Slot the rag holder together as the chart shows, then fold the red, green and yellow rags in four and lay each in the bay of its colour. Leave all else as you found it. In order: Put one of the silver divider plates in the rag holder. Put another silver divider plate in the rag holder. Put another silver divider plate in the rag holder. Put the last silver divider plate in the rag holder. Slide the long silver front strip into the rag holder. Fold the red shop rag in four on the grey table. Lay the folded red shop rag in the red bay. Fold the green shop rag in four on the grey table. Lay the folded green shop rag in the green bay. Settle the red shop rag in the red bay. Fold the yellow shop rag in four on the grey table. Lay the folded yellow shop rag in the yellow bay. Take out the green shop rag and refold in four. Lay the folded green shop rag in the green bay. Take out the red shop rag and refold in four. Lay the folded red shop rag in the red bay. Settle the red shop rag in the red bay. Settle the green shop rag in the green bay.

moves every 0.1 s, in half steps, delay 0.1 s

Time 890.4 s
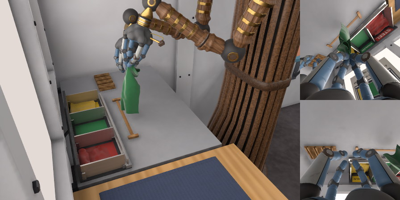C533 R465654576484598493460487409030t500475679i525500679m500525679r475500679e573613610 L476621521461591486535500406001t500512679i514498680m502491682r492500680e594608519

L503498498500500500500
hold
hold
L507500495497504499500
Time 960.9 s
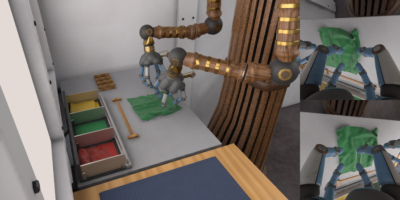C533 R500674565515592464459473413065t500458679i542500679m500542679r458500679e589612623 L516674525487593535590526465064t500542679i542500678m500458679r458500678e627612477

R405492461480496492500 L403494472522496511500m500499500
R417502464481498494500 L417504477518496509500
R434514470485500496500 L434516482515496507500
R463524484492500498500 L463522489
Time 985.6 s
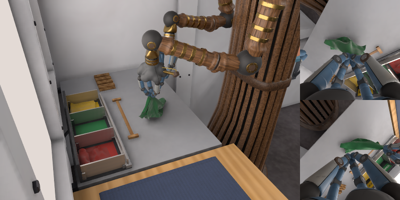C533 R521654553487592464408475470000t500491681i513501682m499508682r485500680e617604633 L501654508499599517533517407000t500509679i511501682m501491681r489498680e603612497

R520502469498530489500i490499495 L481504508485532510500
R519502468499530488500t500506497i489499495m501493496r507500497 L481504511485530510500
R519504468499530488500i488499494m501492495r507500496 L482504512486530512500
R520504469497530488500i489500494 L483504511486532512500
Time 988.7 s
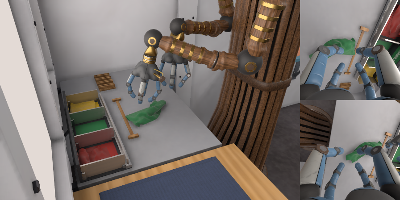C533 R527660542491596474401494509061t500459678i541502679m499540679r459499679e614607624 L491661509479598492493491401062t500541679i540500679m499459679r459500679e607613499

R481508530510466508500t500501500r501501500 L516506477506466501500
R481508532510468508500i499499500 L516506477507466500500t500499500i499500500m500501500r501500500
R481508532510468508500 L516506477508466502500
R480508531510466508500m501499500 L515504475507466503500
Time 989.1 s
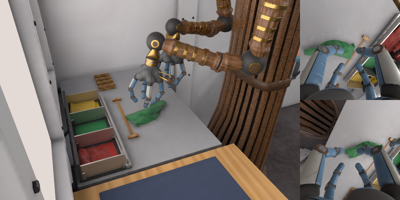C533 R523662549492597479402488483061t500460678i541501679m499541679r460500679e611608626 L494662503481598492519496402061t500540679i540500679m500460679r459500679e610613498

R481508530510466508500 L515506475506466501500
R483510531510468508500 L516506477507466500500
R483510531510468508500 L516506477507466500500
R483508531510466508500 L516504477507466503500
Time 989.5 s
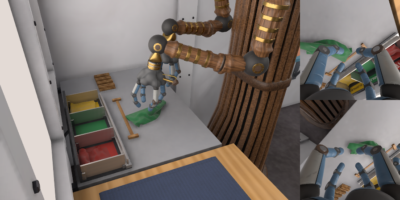C533 R518664555491598483411485457060t500460678i540500679m500540679r460500679e608608628 L497663498482598492544501410060t500540679i540500679m500460679r460500679e612613497

R483508531510466508500 L516504477507466503500
R483508531510468508500 L516506477506466501500
R481508532510468508500 L516506477506468501500
R481510532510466508500 L516506477508468502500
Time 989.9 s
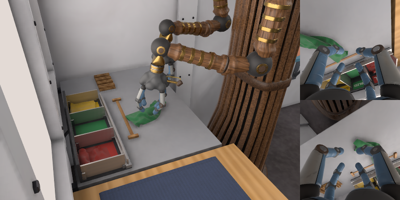C533 R514666562489599488426484435060t500460678i540500679m500540679r460500679e606608630 L500665493483598492566506425060t500540679i540500679m500460679r460500679e615614496

R483510531508466509500 L515504475508466502500
R483508531508468509500 L516504477506466501500
R483508531510468508500 L515506480506468501500
R485506527509470506500 L514506481506470501500
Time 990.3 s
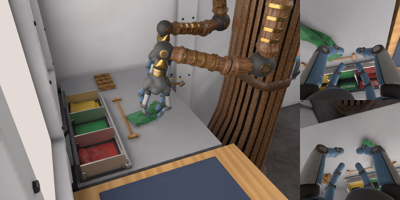C533 R509669569486599491446485417060t500460678i540500679m500540679r460500679e605608633 L503666488483598493582510444060t500540679i540500679m500460679r460500679e618614496

R489504520506478505500 L510504483506476501500
R493502512503488505500 L507500488503486501500
R497502507502494503500 L505500494500494500500
L504500499500498500500
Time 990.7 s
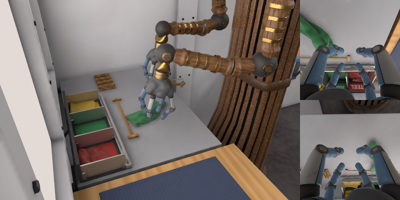C533 R507670573484598493460487409060t500460678i540500679m500540679r460500679e605607635 L505667485484598494590512458060t500540679i540500679m500460679r460500679e619614495

hold
hold
R503498493498498497500t500501500i499500499m500499500r501500500
R501500487495492493500t500502500i495500498m500496499r504500499
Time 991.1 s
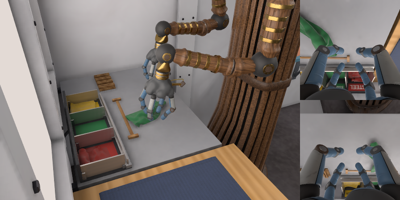C533 R507670573485599493461487409060t500460678i540500679m500540679r460500679e605608635 L505667485484599494590512458060t500540679i540500679m500460679r460500679e619614495

R500502478493486490500t500501501i499500500m500499500r501500500
R501506470491480487500t500502500i495499499m500495499r505500499
R501506463489476483500t500500501i501500501m500501501r499500501
R502506460488474482500
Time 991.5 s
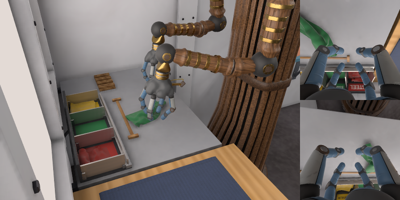C533 R507671567496599485472484405054t500462679i536500678m500536678r464500678e599610630 L505667485484599494590512458060t500540679i540500679m500460679r460500679e619614495

R500506461488474482500t500499500
R500506461486474480500r499500500
R502506460486474480500i501500500
R502506460488474482500
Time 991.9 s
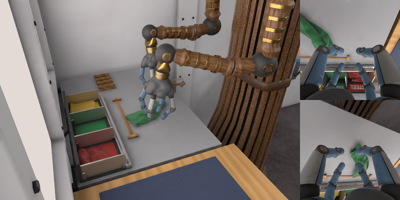C533 R507673557514596476489478403057t500461679i538500679m500538679r462500679e589612623 L505667485484599494590512458060t500540679i540500679m500460679r460500679e619614495

R500506461488474482500
R499506460488474482500
R501508458488474482500
R500510461488474482500
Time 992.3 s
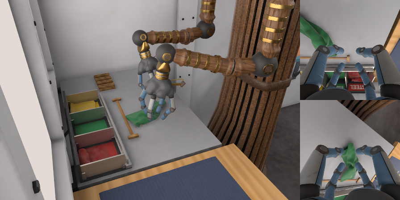C533 R508674548533590472505469405057t500461679i539500679m500538679r461500679e578614614 L505667485484599494590512458060t500540679i540500679m500460679r460500679e619614495

R501518466489478483500
R501528470491482487500
R500530483495490493500
R501524494499496498500
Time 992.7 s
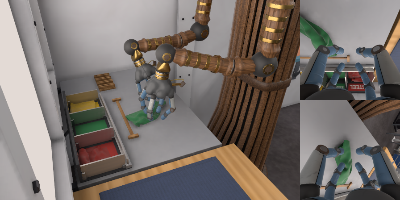C533 R508680542546584472514462409057t500461679i539500679m500538679r461500679e570613606 L505667485484599494590512458060t500540679i540500679m500460679r460500679e620614495

R503512501
hold
R501500502
L500498500
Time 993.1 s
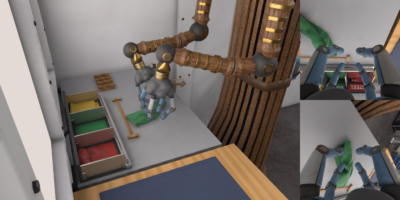C533 R508682542546585472515462409057t500461679i539500679m500538679r461500679e570613606 L505667485484599494590512458060t500540679i540500679m500460679r460500679e620614495

hold
hold
R500498500
R500496500
hold
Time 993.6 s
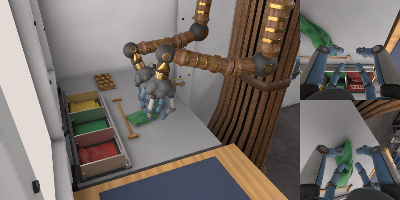C533 R508682542545585472515462409057t500461679i539500679m500538679r461500679e570613606 L505667485484599494590512458060t500540679i540500679m500460679r460500679e619614495

hold
hold
R499488506 L494502509t500495500i495500500m500505500r505500500
R497474514t500502500i497500500m500497500r503500500 L486506522501500497500
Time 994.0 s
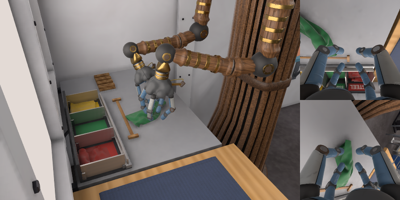C533 R508681542545585472515462409057t500461679i539500679m500538679r461500679e570613606 L504667486484599494590512458058t500539679i539500679m500461679r461500679e619614496

R496458529502504503500t500508500i492500500m500494500r508500500 L471510539503500493500t500495500i495500500m500505500r505500500
R496450544505510507500t500511500i489500500r510500500 L456516557504500492500t500496500i495500500m500505500r505500500
R499464549508518512500t500505500i495500500m500494500r505500500 L444520570503500491500t500496499i494500498m500506498r506500498
R506486552511524517500t500504500i495500500m500494500r505500500 L438522576503500491500t500498500i498500500m500502500r502500500
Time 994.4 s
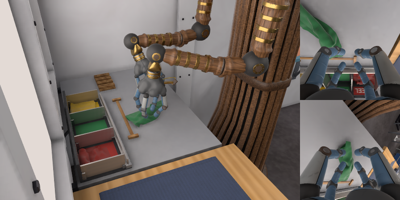C533 R506672550538588472509466406043t500470679i530500679m500533679r470500679e575614611 L495671497490599496591508459046t500533679i533500679m500467679r467500679e606613497

R511498551512526518500t500502499i496500498m500496498r504500498 L436522580505500489500t500496498i495500498m500505498r505500498
R509498549512528518500t500507497i489500495m500490495r510500495 L439524578505500489500t500493497i490500496m500510496r511500496
R508498548514528520500t500501500i497500499m500497499r503500499 L447530568504500492500t500500501i501500501m500499501r500500501e420476528
R510500546514528520500t500504499i493500498m500492498r507500498 L460536551505500494500t500503502
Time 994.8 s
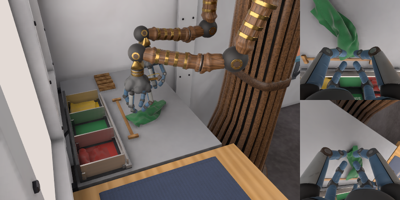C533 R507672562519595475494476403030t500475677i523500676m500524676r477500676e588612622 L482678513499600499591501459033t500527677i526500676m500474676r475500676e586608502

R510500546514528520500t500507497i490500496m500488496r510500496 L480534531
R510500546514526520500t500499500i502500501m500502501r498500501e549486547 L496526508r497500501
R512498545514526520500t500496502i508500503m500507503r493500503 L502516499501500502500
R510498546514528520500t500494503
